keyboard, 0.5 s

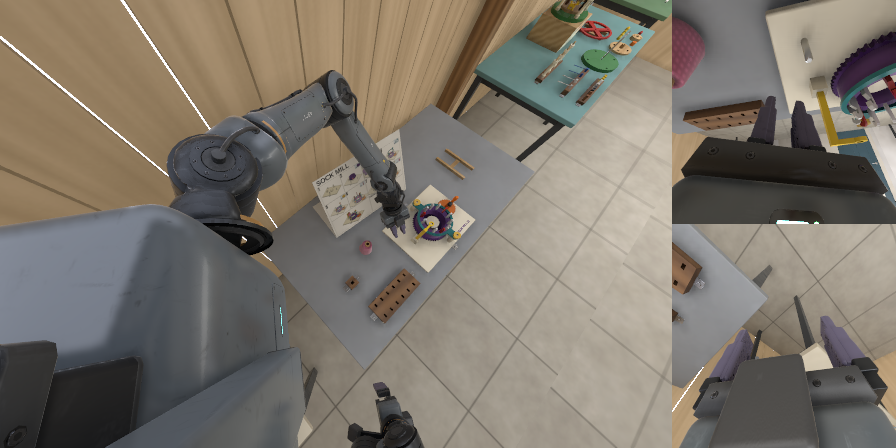R 126 734 -234, 0 100 0, 17 0 -98, 94. L 252 846 306, 35 87 -36, 89 -18 42, 24. Base. Head 80 68. Camera 954, 0 93 37, 100 0 0

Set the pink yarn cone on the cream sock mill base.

L> a111 r1 s41 i25 e34 j11 z12
